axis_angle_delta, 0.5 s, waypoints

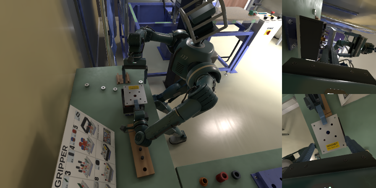R 444 195 205, 4 35 -94, 99 -15 -1, 100. L 449 283 130, 1 -100 -1, 1 -1 100, 6. Base. Camera 530 766 728, -15 -67 -73, -99 17 4

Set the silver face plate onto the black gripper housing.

right position: 0.0 0.0 0.0
left position: 0.8 -0.2 0.0; rotation: -0.58 -0.35 0.73 0.7; gripper: 0.0
base: 0.0 0.0 0.0
